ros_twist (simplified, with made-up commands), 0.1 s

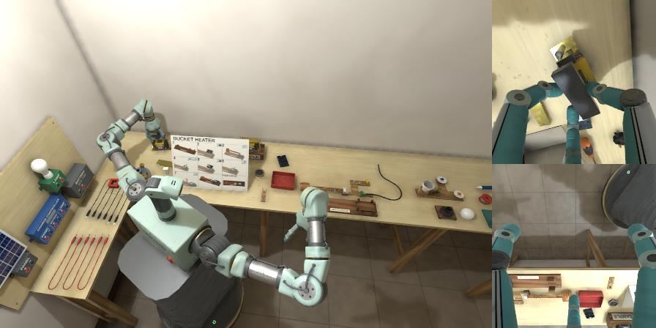R 330 -437 256, 0 0 -100, 0 100 0, 142, tips 0 -82 147, 71 41 147, -71 41 147. L 415 612 106, 3 0 -100, 74 67 2, 33, tips 0 26 147, 20 -13 146, -20 -13 147. Base. Camera -201 -574 1300, 50 40 -77, 61 -79 -2

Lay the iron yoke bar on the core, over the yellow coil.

right_twist: {linear: {x: 0.000, y: 0.000, z: 0.000}, angular: {x: 0.00, y: 0.00, z: 0.00}}
right_gripper: {position: 0.142}
right_thumb: {thumb_x: 0.000, thumb_y: 0.000, thumb_z: 0.000}
right_index: {index_x: 0.000, index_y: 0.000, index_z: 0.000}
right_middle: {middle_x: 0.000, middle_y: 0.000, middle_z: 0.000}
left_twist: {linear: {x: 0.000, y: 0.002, z: -0.044}, angular: {x: 0.00, y: 0.00, z: 0.00}}
left_gripper: {position: 0.018}
left_thumb: {thumb_x: 0.000, thumb_y: 0.000, thumb_z: 0.000}
left_index: {index_x: 0.000, index_y: 0.000, index_z: 0.000}
left_middle: {middle_x: 0.000, middle_y: 0.000, middle_z: 0.000}
cmd_vel: {linear: {x: 0.000, y: 0.000}, angular: {z: 0.00}}
